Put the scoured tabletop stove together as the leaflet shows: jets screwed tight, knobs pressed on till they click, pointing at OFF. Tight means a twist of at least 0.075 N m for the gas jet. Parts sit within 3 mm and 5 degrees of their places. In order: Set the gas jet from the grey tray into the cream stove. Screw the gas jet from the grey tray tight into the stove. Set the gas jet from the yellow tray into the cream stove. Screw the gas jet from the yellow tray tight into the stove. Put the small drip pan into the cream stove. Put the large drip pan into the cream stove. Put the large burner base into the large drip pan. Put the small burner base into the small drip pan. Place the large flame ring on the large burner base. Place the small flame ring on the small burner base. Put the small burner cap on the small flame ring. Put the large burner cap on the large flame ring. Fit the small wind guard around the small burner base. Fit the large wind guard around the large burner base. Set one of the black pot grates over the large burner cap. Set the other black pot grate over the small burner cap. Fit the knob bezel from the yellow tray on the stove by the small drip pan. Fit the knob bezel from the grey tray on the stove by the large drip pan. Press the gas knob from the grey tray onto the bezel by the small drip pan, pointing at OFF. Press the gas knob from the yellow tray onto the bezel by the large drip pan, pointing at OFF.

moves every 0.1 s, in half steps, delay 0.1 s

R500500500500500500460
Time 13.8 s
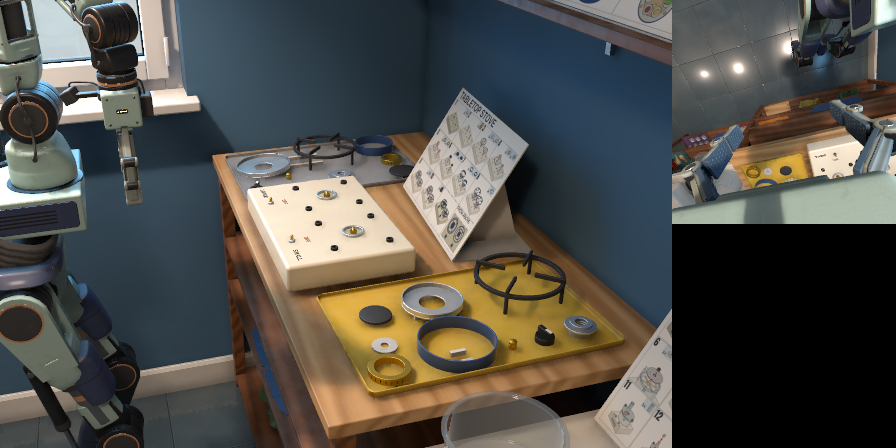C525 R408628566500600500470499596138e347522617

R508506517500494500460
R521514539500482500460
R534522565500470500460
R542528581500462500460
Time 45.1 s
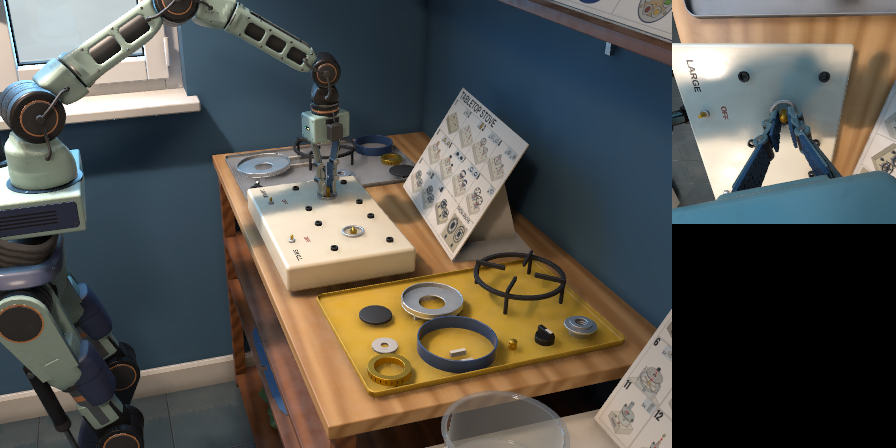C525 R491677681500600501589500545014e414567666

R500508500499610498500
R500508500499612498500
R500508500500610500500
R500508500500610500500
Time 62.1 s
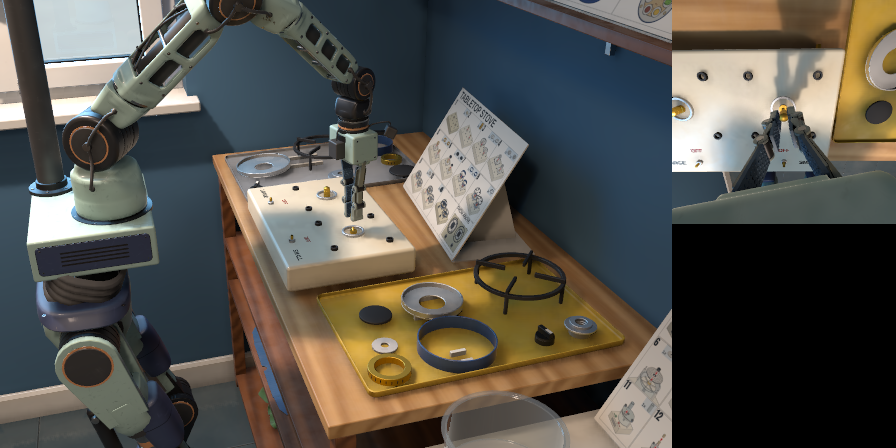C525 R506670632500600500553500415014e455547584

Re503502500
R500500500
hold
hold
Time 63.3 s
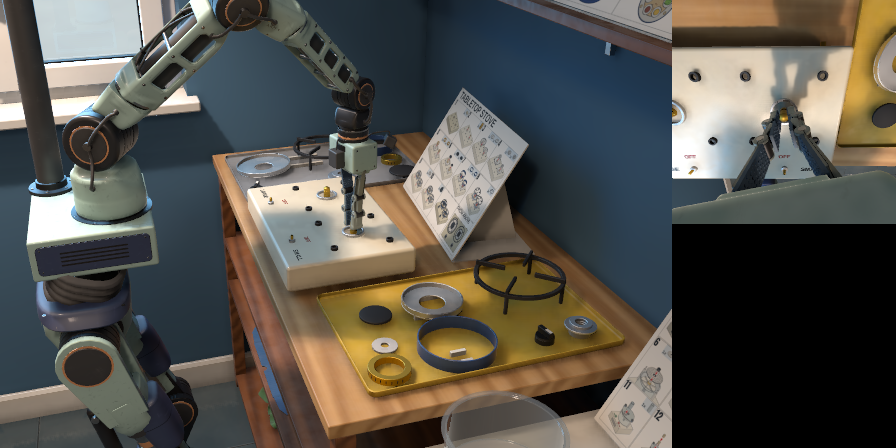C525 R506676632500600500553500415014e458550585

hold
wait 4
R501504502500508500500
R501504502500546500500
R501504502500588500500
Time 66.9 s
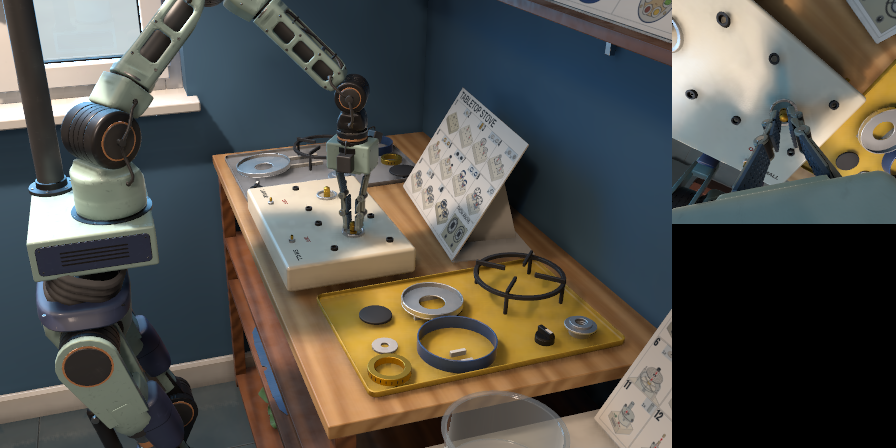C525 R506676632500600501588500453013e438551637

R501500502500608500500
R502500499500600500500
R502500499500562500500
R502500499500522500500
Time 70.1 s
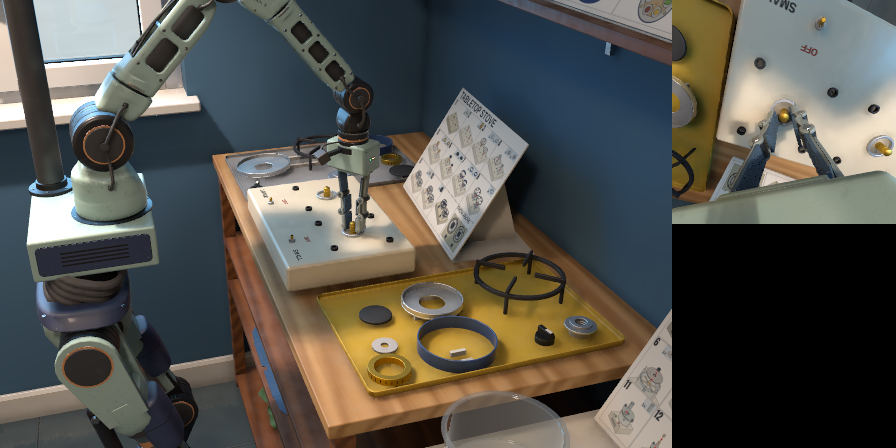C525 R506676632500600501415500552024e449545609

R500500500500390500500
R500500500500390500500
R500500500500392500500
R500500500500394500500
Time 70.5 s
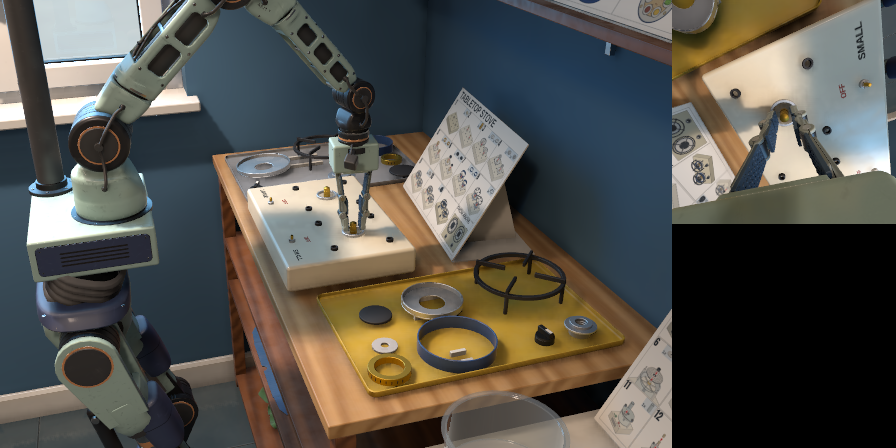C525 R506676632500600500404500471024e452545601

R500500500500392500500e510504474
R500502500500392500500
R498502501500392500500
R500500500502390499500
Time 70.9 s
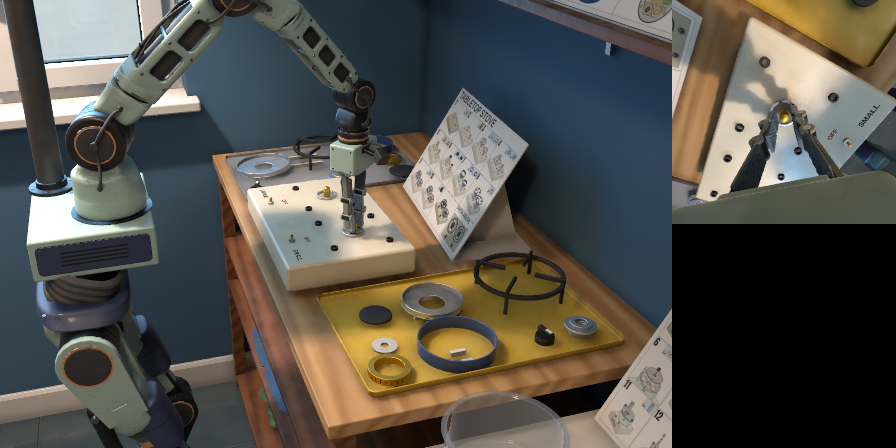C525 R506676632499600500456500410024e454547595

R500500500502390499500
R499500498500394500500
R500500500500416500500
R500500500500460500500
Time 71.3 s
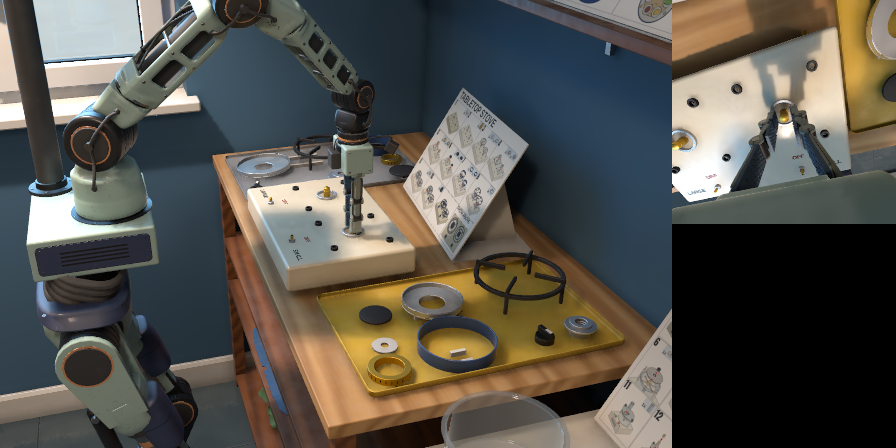C525 R506676632500600500537500407024e457550587

R500500500500492500500
hold
hold
hold
R500500500500500500476
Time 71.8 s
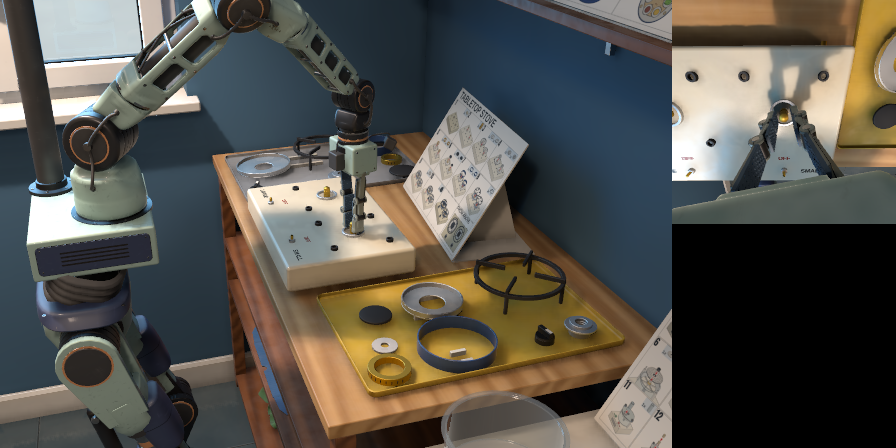C525 R506676632500600500553500415024e458550585

hold
hold
hold
R500500500500508500500
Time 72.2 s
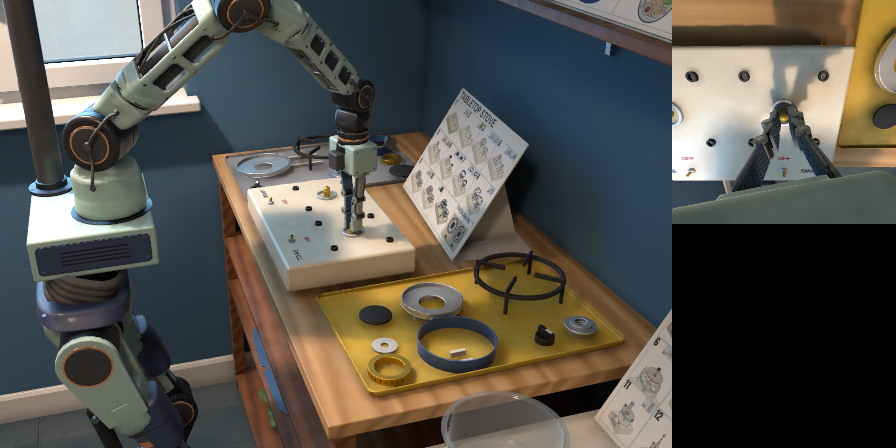C525 R506676632500600500553500415014e458550585

R500500500500546500500
R500500500500588500500
R500500500500606500500
R500500500500608500500
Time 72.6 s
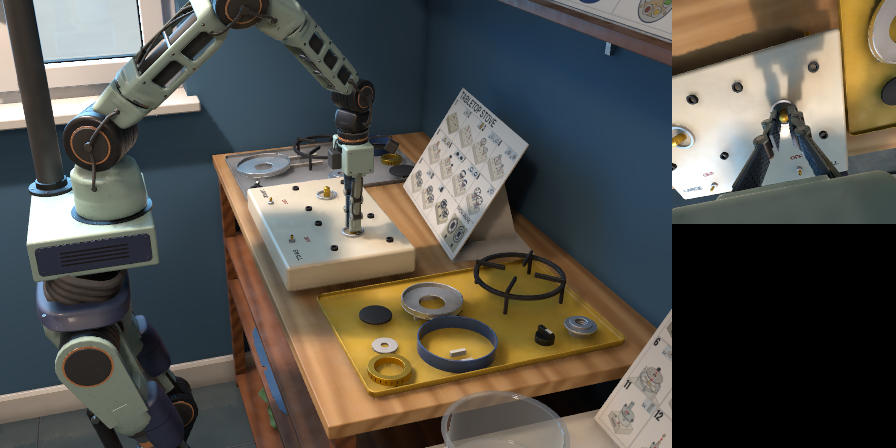C525 R506676632500600500521500402014e457549588

R500500500500608500500
R500500500500610500500
R500500500500608500500
R500500500500608500500
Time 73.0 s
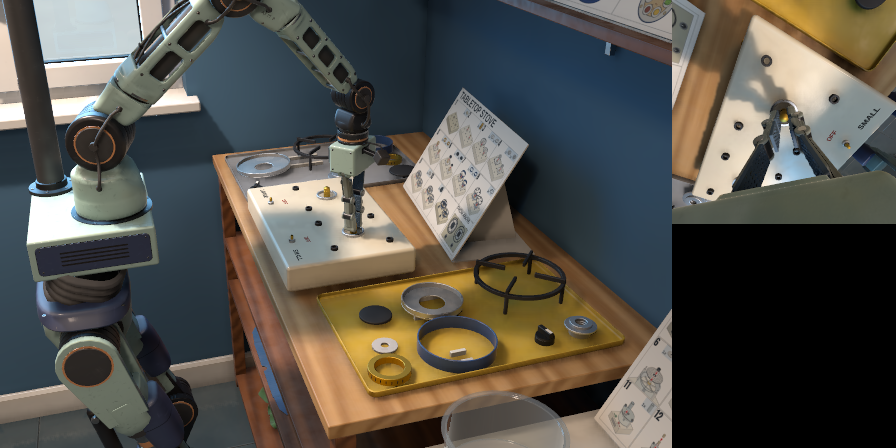C525 R506676632500600500441500419014e454546596

R500500500500610500500
R500500500500610500500
R500500500500608500500
R500500500501606502500
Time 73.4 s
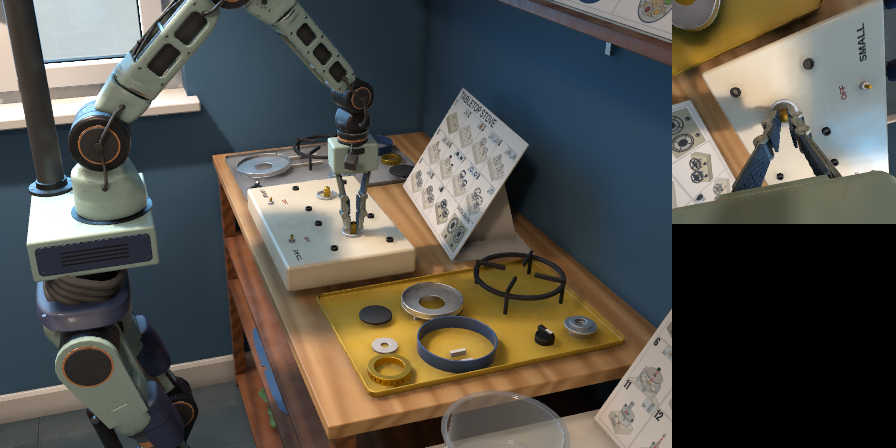C525 R506677632500600500401500489014e451545603

R500500500501608502500
R500500500498610501500
R500500500498608501500
R500500500500610500500
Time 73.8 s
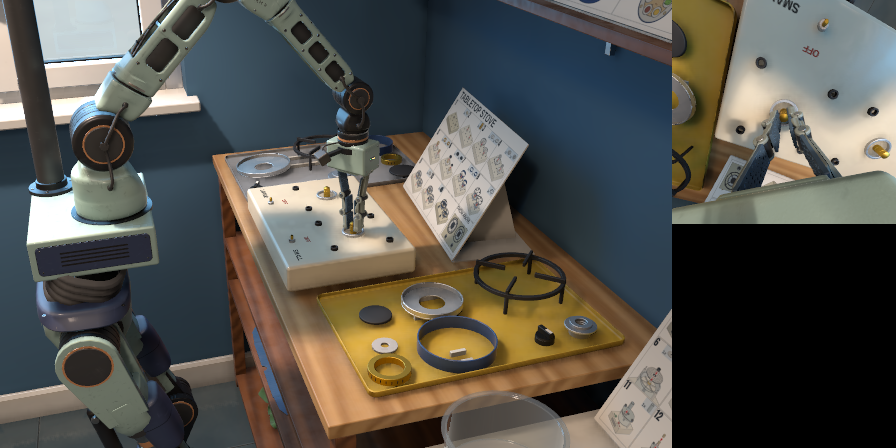C525 R506677632500600501425500566014e448544610

R500500500500608500500
R500498500500610500500
R500498500500610500500e484504541
R500498500500610500500
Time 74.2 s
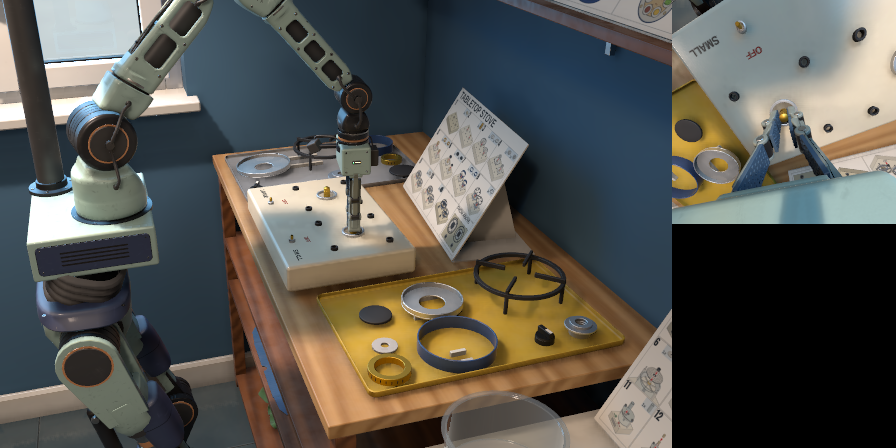C525 R506677632500600500498500600014e445545617

R500498500500610500500
R500498500500610500500
R500498500500608500500
R500498500500610500500
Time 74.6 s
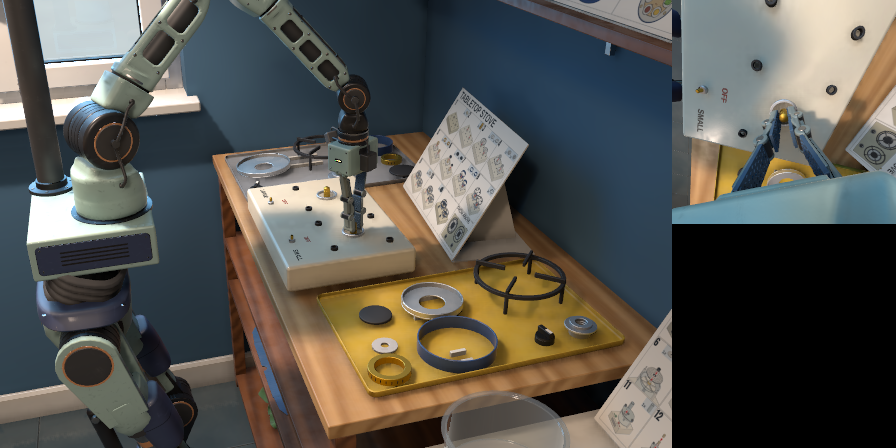C525 R506677632500600500573500569014e442547626

R500498500500610500500
R500498500499610498500
R500498500499610498500
R500498500500608500500
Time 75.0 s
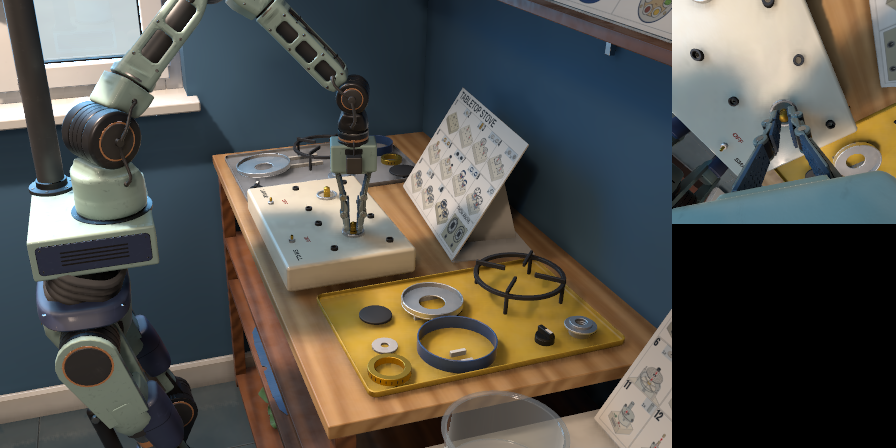C525 R506677632500600500600500492014e439549633

R500498500500610500500
R500498500500608500500
R500498500500610500500
R500498500500600500500e485528538
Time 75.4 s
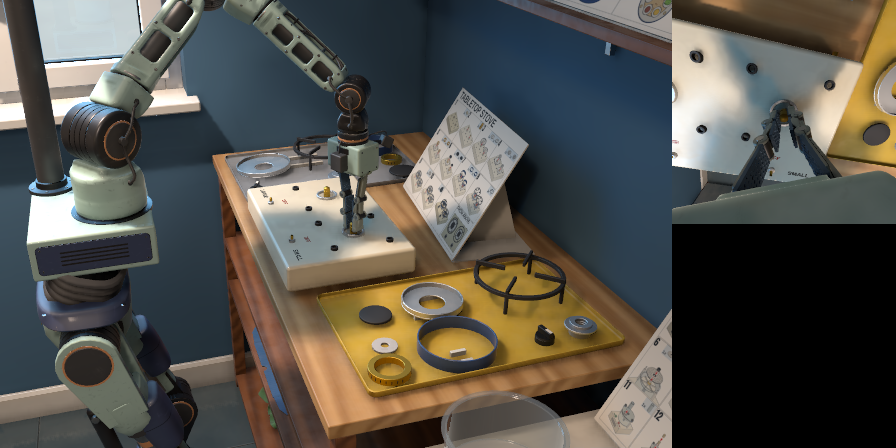C525 R506677632500600501561501421014e437553641

R500498500499564498500
hold
hold
R502498499500500500500
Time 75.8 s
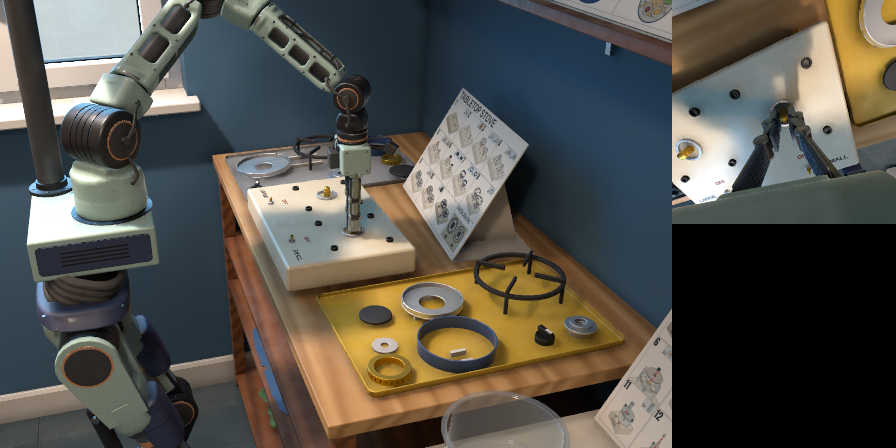C525 R506677632500600500517500401014e434557646

R502498499500500500510
hold
hold
hold
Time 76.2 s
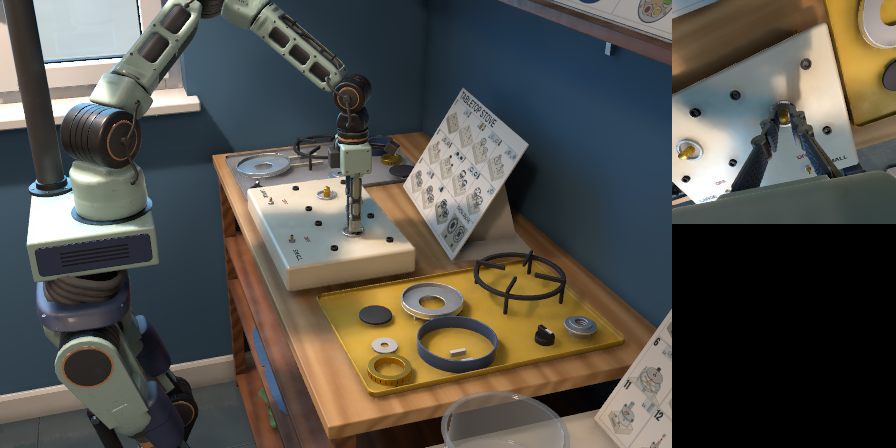C525 R506676632500600500516500401024e434557646

R498500501500492500500
R498500501498454501500
R499500498498412501500
R502500499500394500500
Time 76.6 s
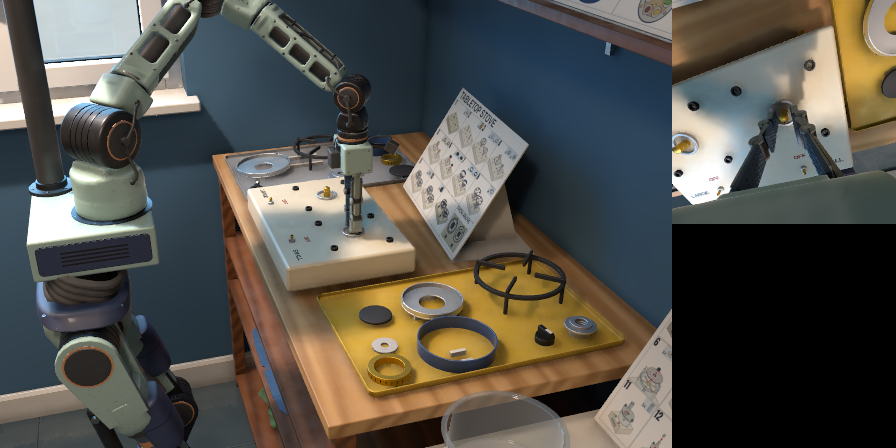C525 R506676632500600500531500405024e435556645

R500500500500392500500
R500500500500392500500
R500500500500392500500
R500500500500392500500
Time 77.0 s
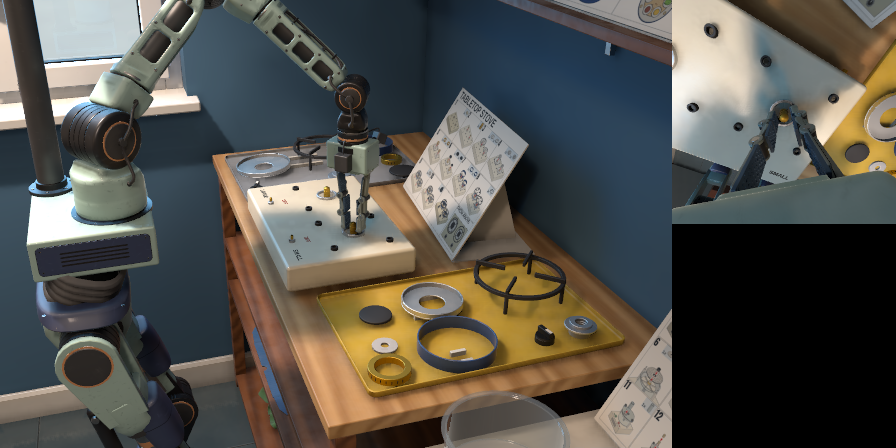C525 R506677632500600500591500459024e438551637

R500498500500390500500
R500500500500394500500
R500500500500392500500
R500500500500390500500
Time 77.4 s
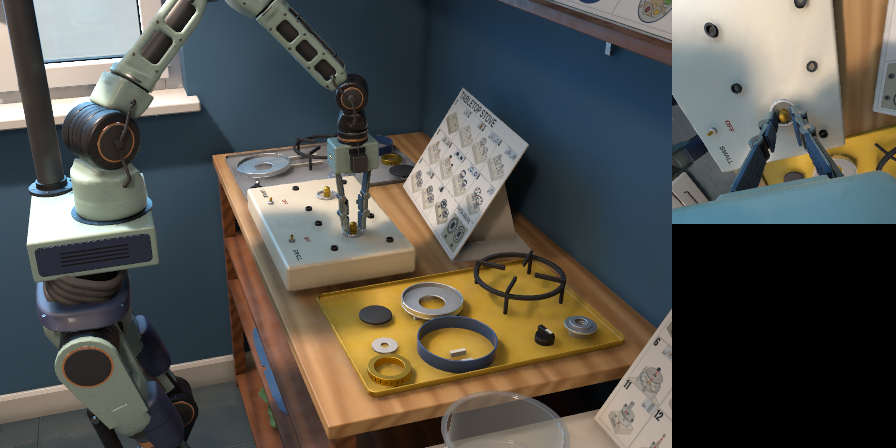C525 R506676632501600500592499538024e441548629

R500498500500390500500
R499500498498390501500
R500500500500390500500
R501500502500390500500
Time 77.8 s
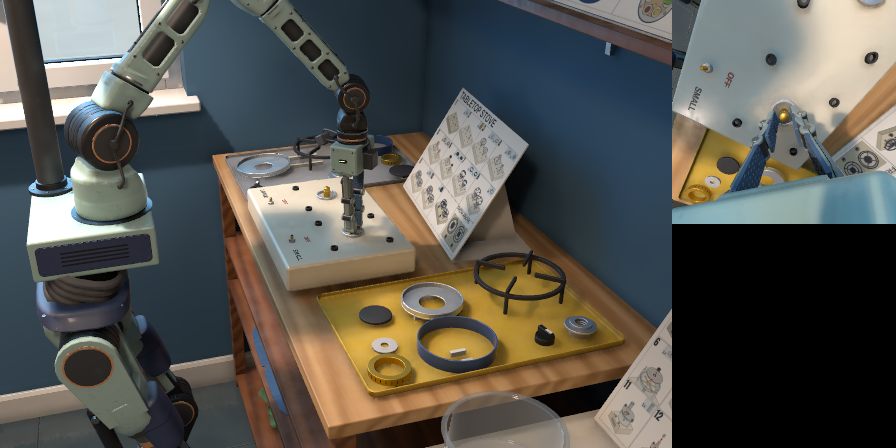C525 R506676632500600500533500594024e444545621

R500500500500392500500
R500500500500392500500
R499500498500392500500e511498473
R500500500498390501500
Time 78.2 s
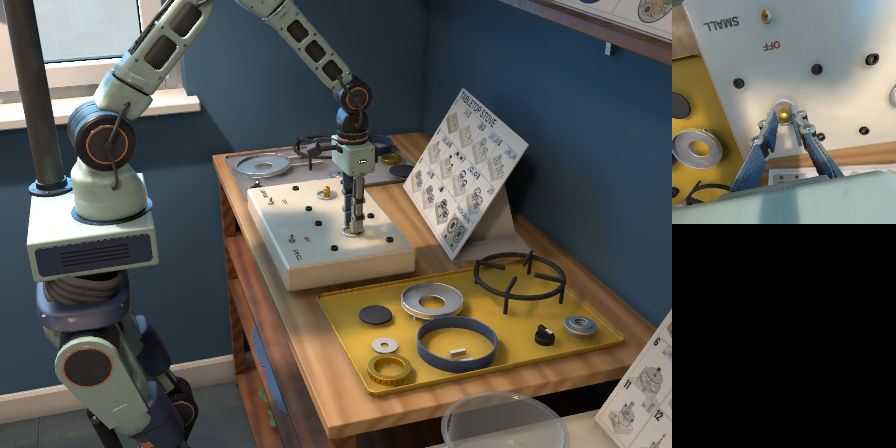C525 R506676632500600500453500588024e447544613

R500500500498390501500
R500500500500390500500
R500500500500390500500
R500500500500390500500
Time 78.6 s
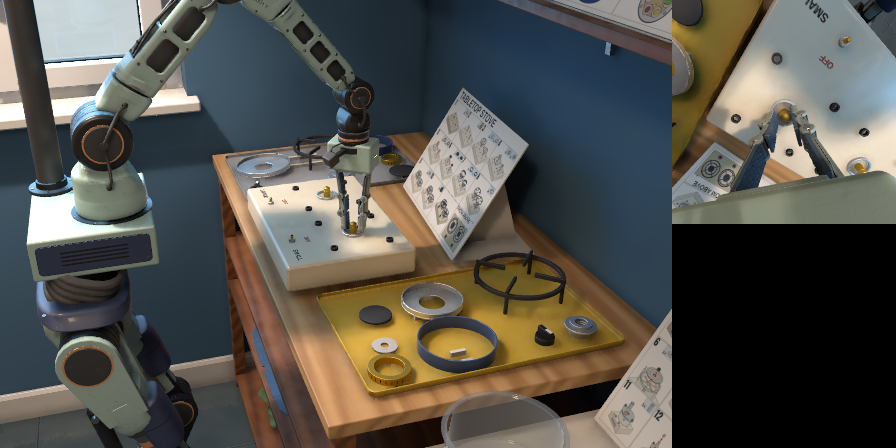C525 R506676632500600500403500524024e449545607

R500502500500390500500
R500500500500392500500
R500500500500390500500
R500500500500390500500
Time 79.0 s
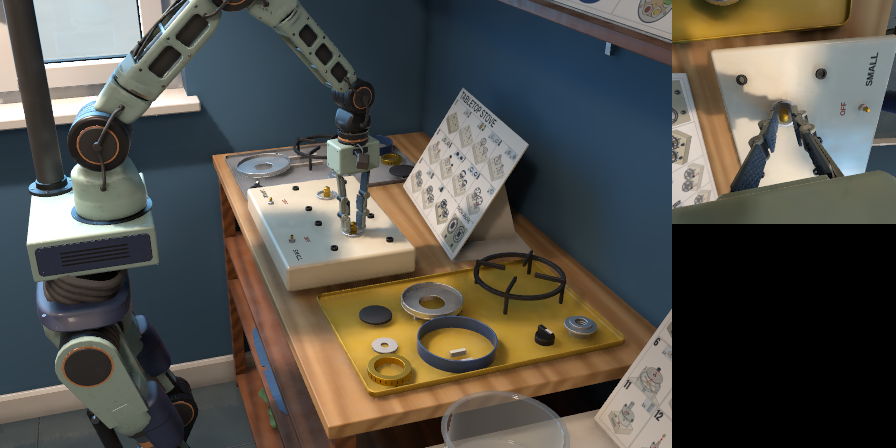C525 R506676632500600500417500444024e452546599

R500500500500390500500
R500500500500392500500
R500500500500392500500
R500502500500392500500
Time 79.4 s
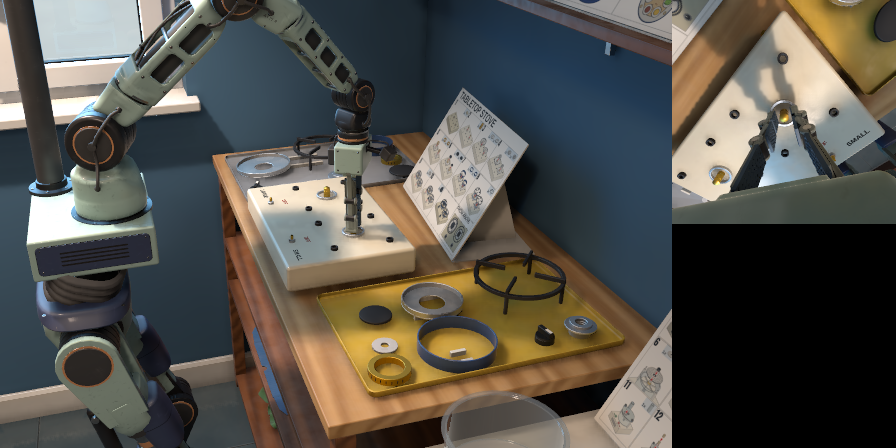C525 R506676632500600500486500401024e456548591

R500502500500400500500
R500500500500438500500
hold
hold
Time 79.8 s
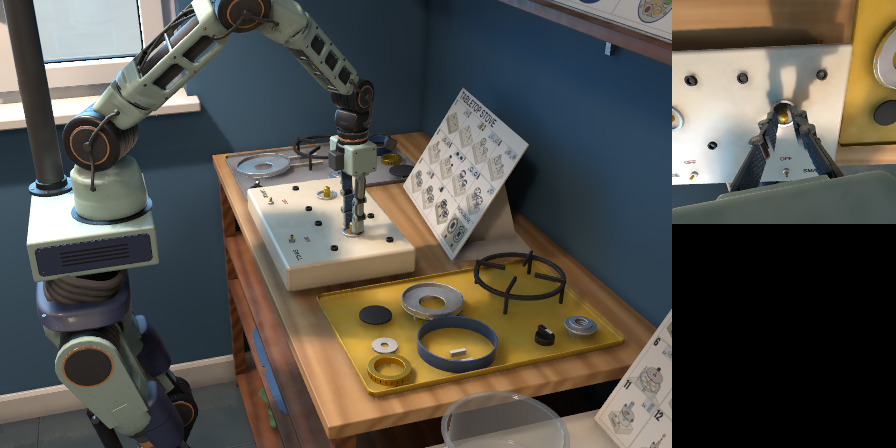C525 R506677632500600499552499415024e458550585

R500500500501500502500
hold
hold
R498500501500500500476
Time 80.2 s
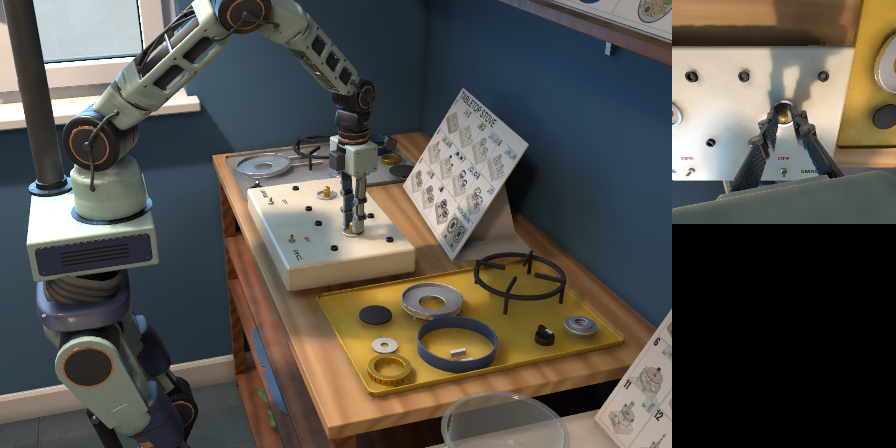C525 R506677632500600500553500415024e458551584

hold
hold
hold
hold
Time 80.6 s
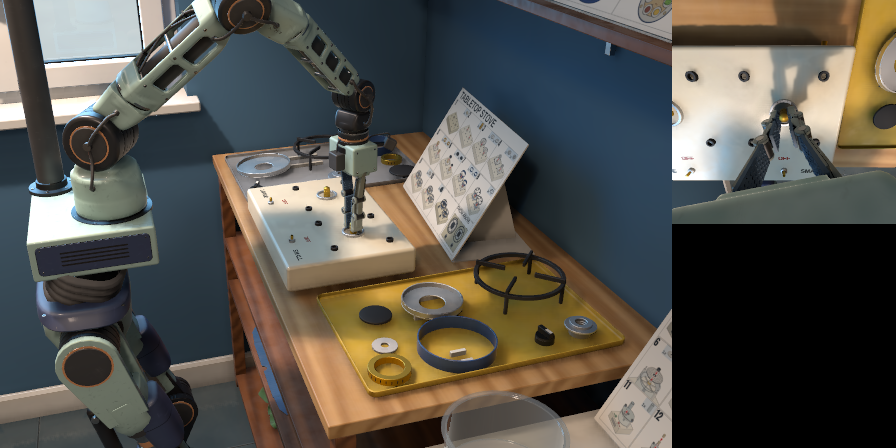C525 R506677632500600500553500415014e458551584

R500504500
R500510500500508500500
R500510500500548500500
R500510500500588500500
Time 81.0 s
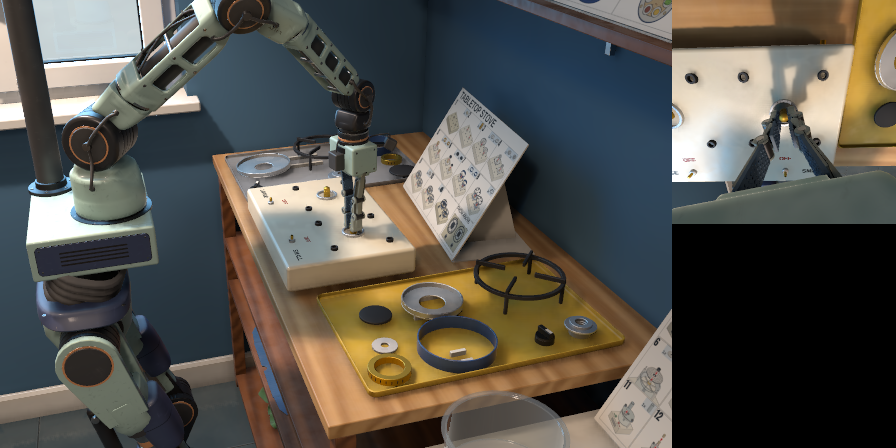C525 R506677632500600500547500412014e459551585

R500510500500606500500
R500510500500612500500
R500510500498610501500
R500510500498610501500e488492546
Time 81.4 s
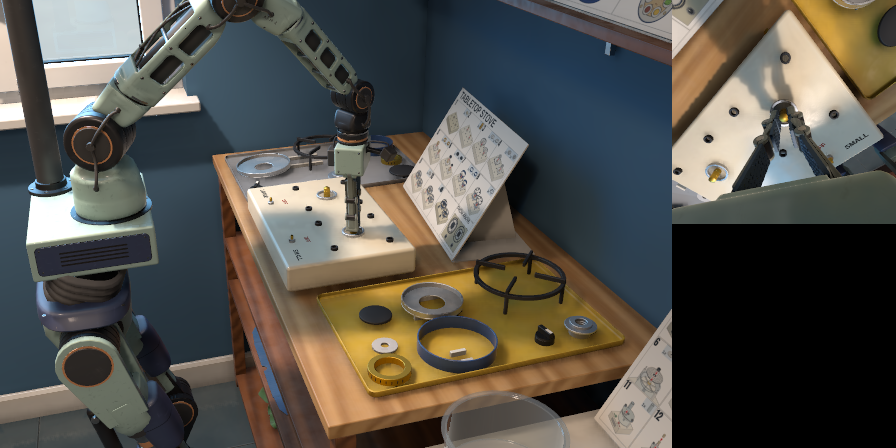C525 R506677632500600500470500405014e456548591

R500510500500610500500
R500510500500610500500
R500510500500610500500
R500510500500612503500
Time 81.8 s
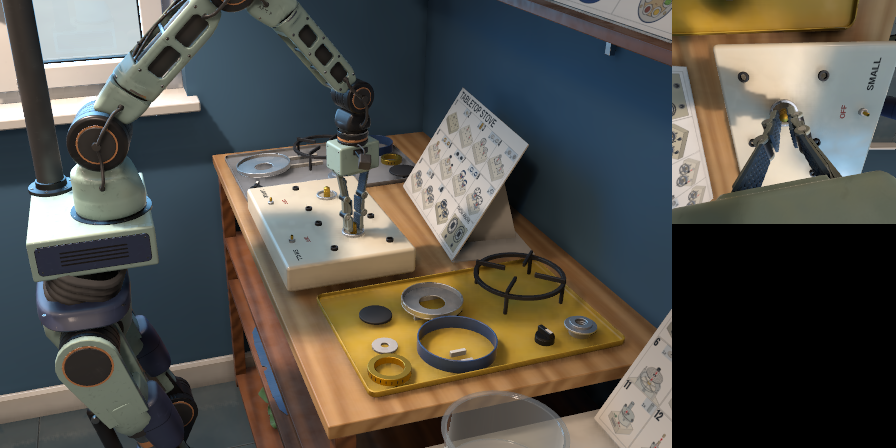C525 R506677632500600500410500457013e452546600

R500510500500612503500
R500510500500610500500
R500510500500612500500
R500510500500610500500
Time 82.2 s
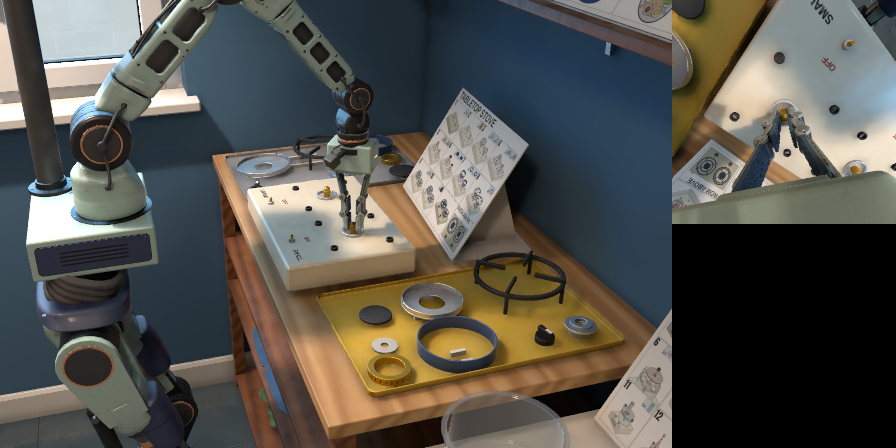C525 R506677632500600501408500538013e450545607

R500510500498612501500
R500510500498610501500
R500508500500612500500
R500508500500612500500
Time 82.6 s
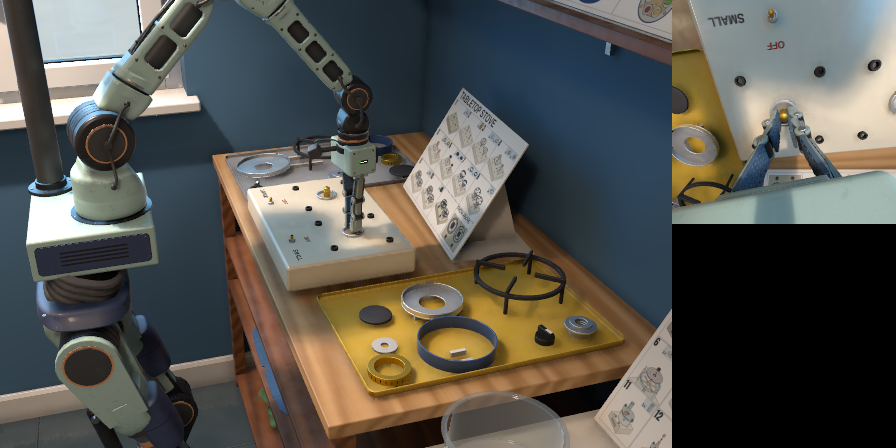C525 R506677632500600500466500594013e447545614

R500508500500612500500
R500508500500612500500
R500508500500612500500
R500508500500612500500e487514544
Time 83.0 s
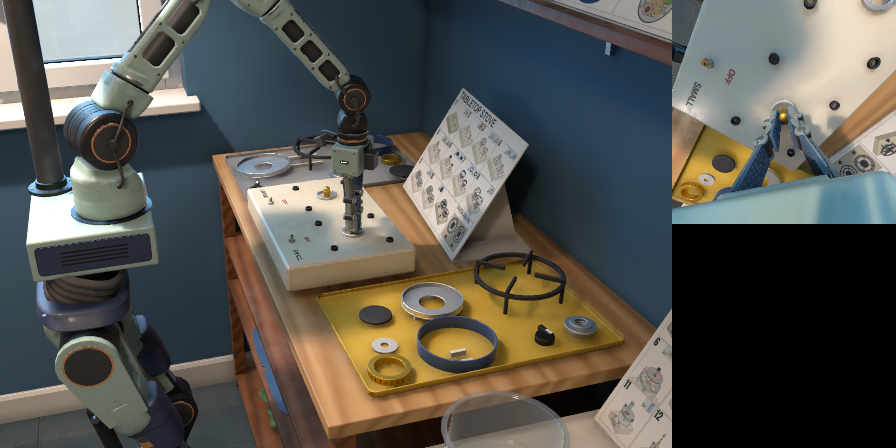C525 R506677632500600500548500588013e444546622

R500508500500610500500e487516544
R500508500500610500500e489516540
R500508500500612500500e489518540
R500508500500610500500e487520538
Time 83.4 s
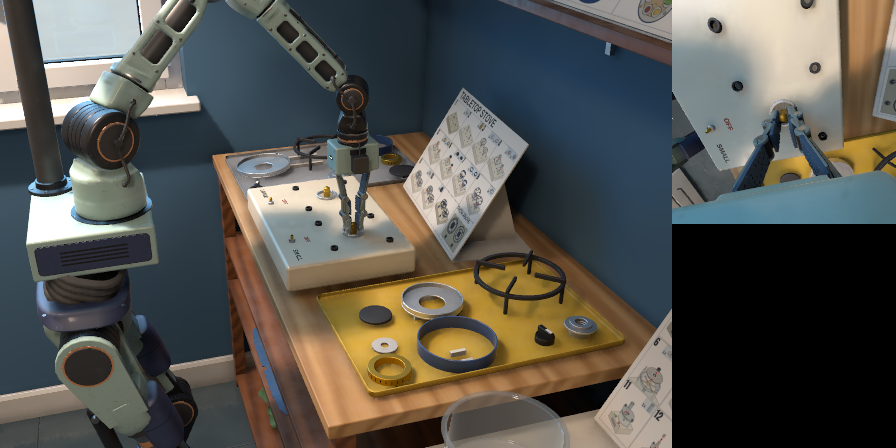C525 R506677632500600500597500524013e441548630

R500508500500610500500e487522538
R500508500500610500500
R500508500500610500500
R500506500500612500500
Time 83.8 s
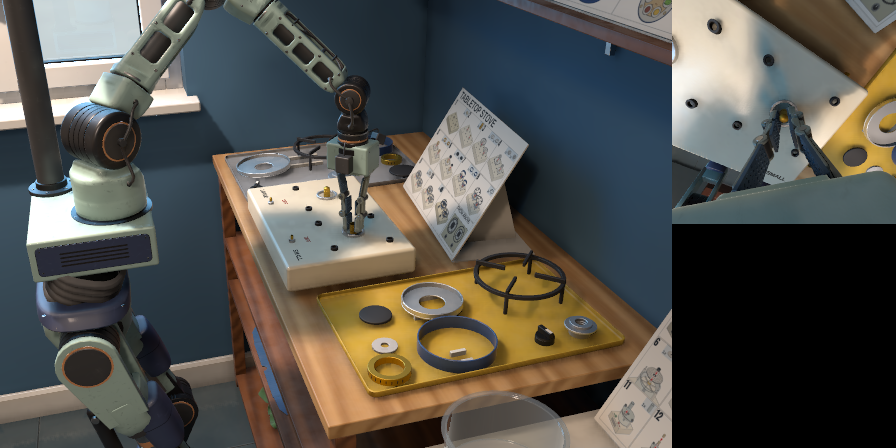C525 R506677632500600501583500445015e438552638

R500506500500614500500
R500504500498604501500
R499504498498566501500
hold
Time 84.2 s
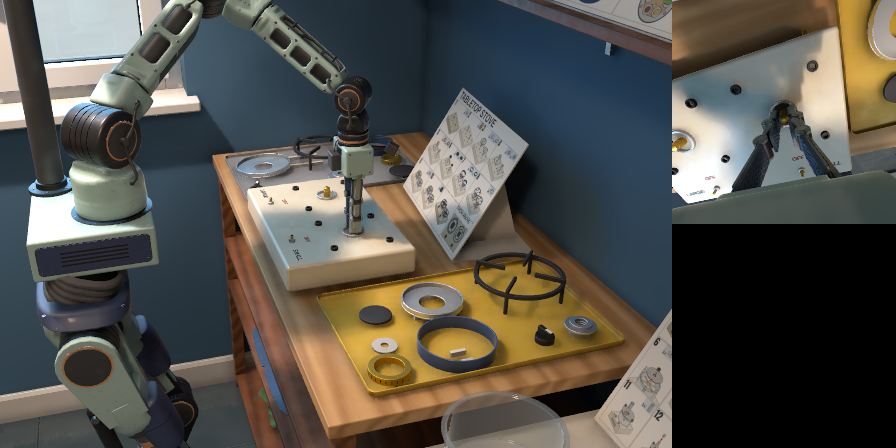C525 R506677632500600500521500402014e435557645

hold
hold
R500504500500502500510
hold
hold
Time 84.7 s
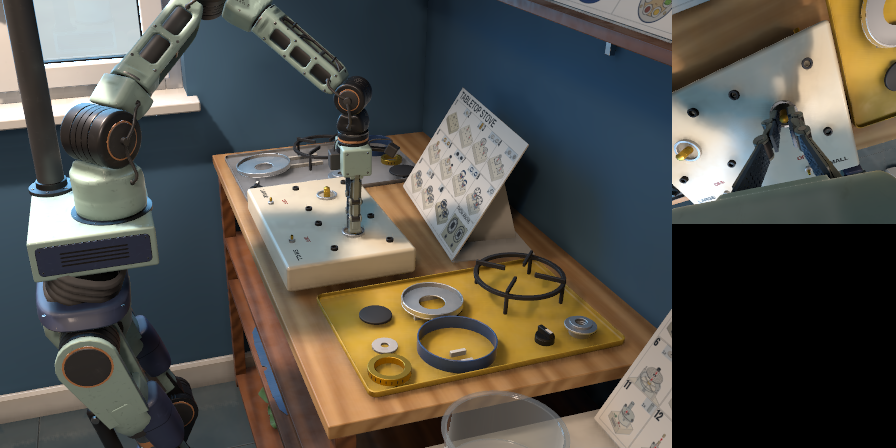C525 R506678632500600500517500401015e435558646

hold
R500502500
hold
hold
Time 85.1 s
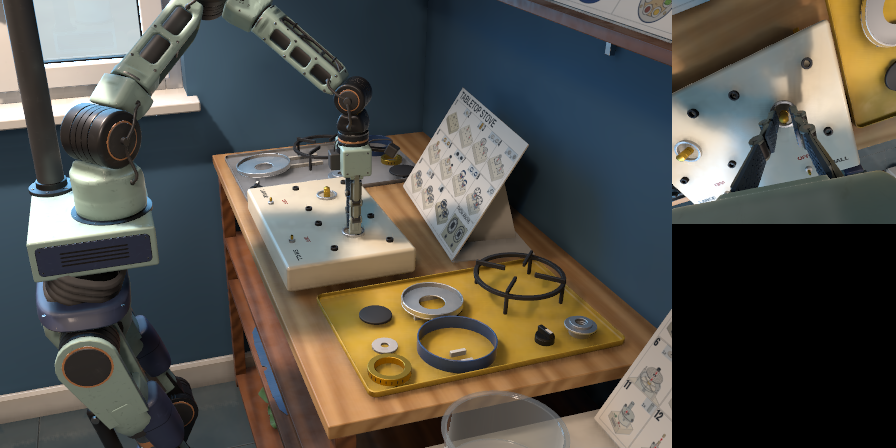C525 R506678632500600500516500401023e435558647

R500476497
R507452492500494500540
R521452472500468500540
R540470450498440501540
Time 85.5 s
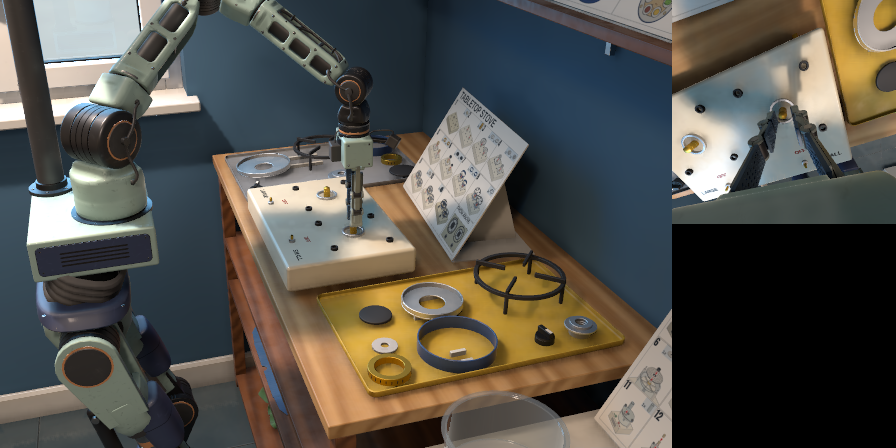C525 R507671631500600500522500402030e434555645

R549494440498426501540
R551506439500420500540
R549514437500418500540e554508452
R551518436500416500540e554512452
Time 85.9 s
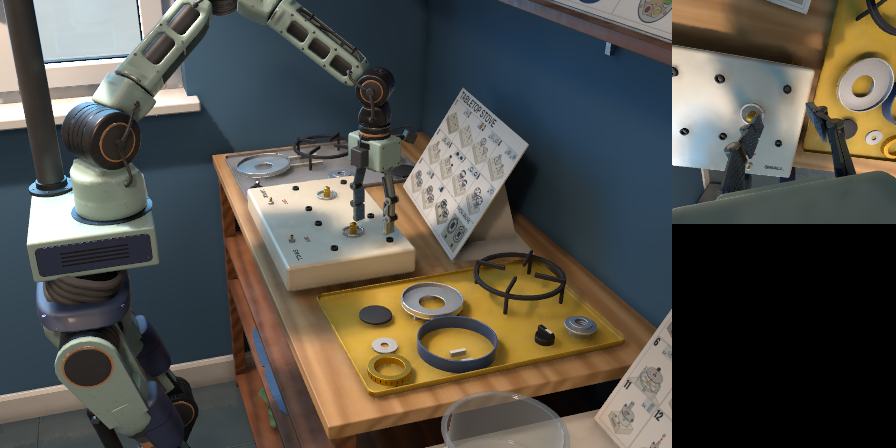C525 R518670618499600500571500429084e443554635

R553520435502412499540e554516446
R553522432502412499533e553518442
R551524433499414498500e551522439
R554526433499416498500e549526437
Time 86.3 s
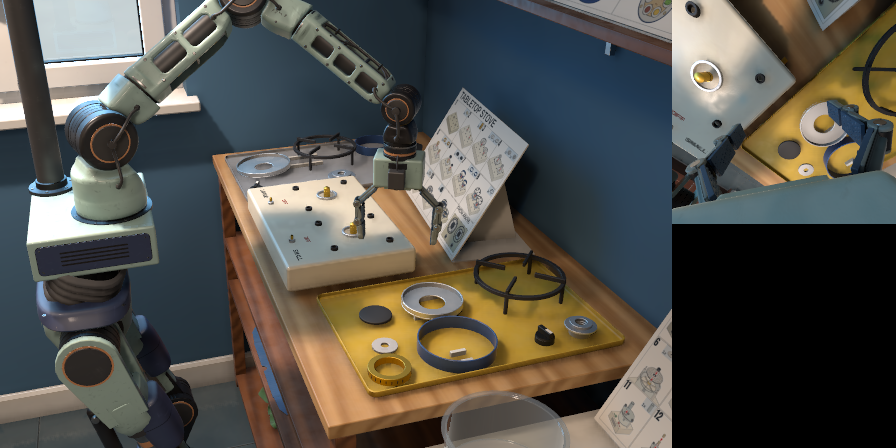C525 R529674603499600500599501488137e456558623

R556530432502414499500e550534434
R556532432502412499500
R546532442499420498500
R536530453499428498500
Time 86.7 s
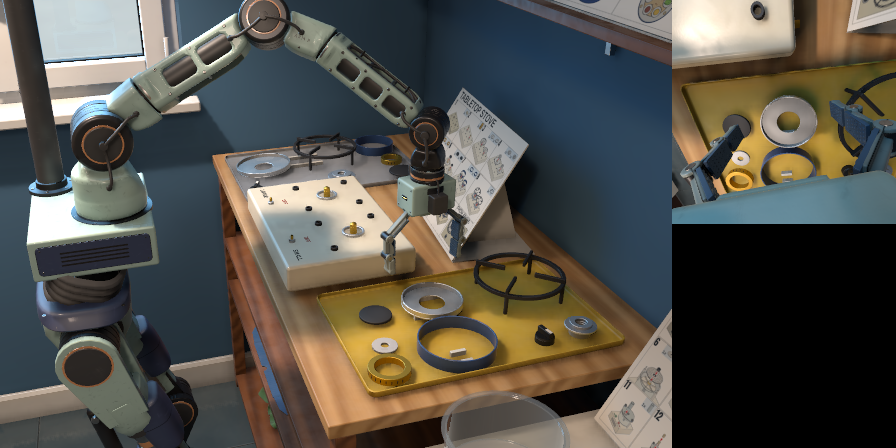C525 R541681588499600500586500552138e467566609

R525532470502456499500
R515532480
R508526491499498498500
R503516497
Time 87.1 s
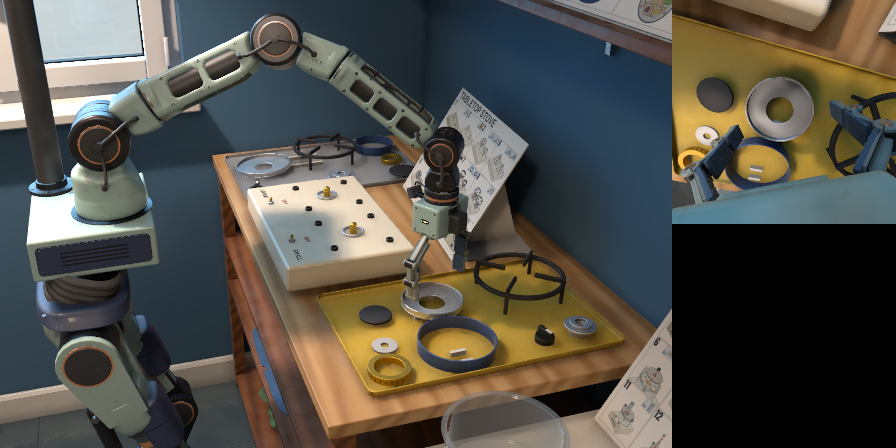C525 R546688582499600500568500573138e472573601

hold
hold
hold
hold
hold
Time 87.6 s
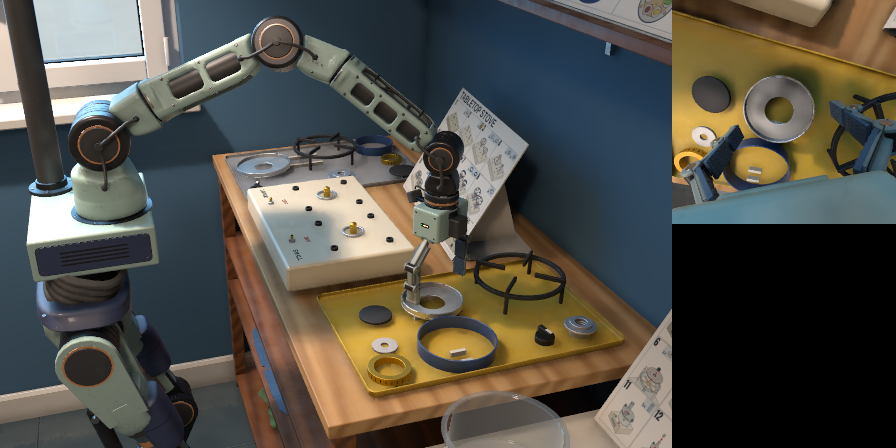C525 R546689582500600500568500573138e473574601

R492512499
R485524497
R489526496
R496522498
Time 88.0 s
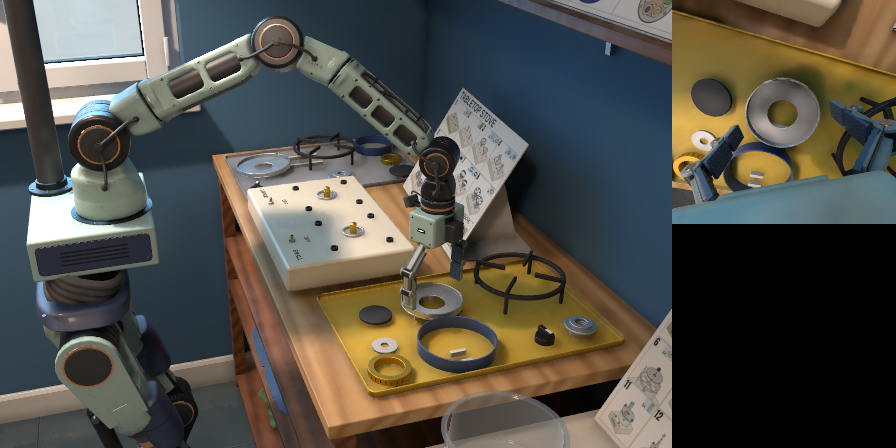C525 R544692582500600500568500573138e473574601

R500516500
R501508502
hold
hold
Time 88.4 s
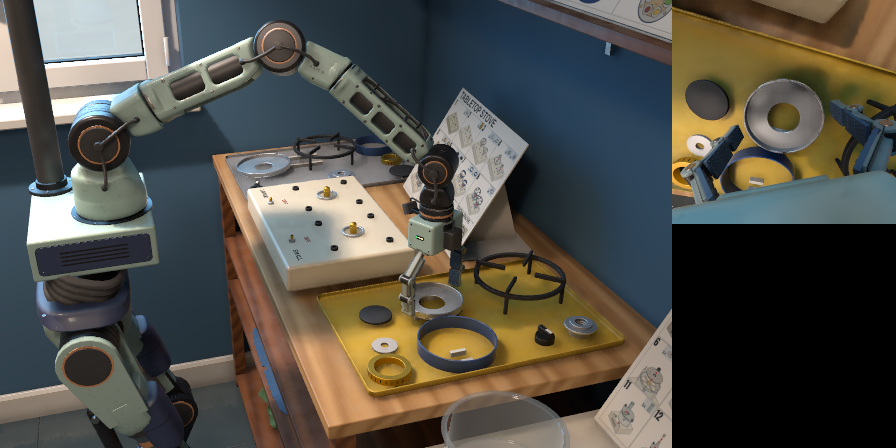C525 R544695582500600500568500573138e474576601

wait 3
R500500500500500500460
R500502500500500500460
R500502500500500500460
R500500500500500500460
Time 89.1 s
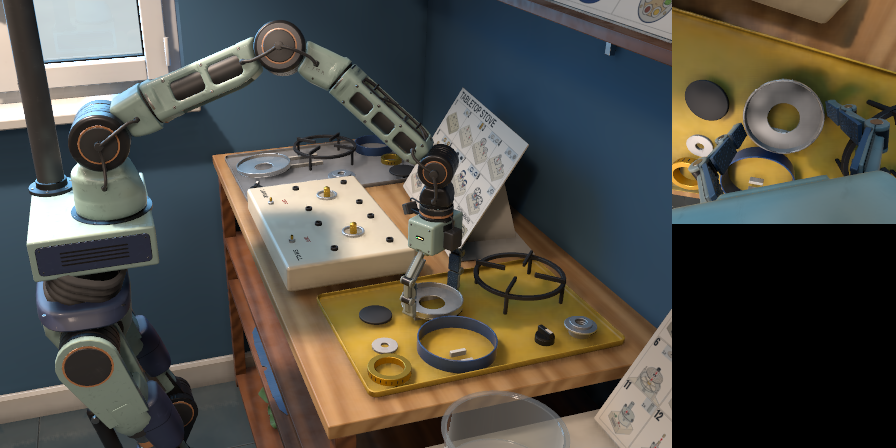C525 R544696582500600500568500573124e474576601

R500500500502500499460
R500500500500500500490
R500502500500500500490
R500502500500500500490
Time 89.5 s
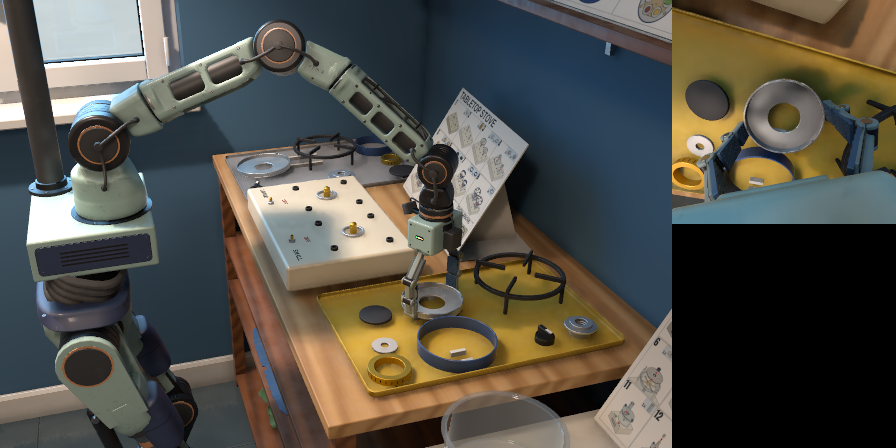C525 R544695582500600500568500573120e474576601

hold
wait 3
R500474500
R497448503500498500500
R485428520500490500500
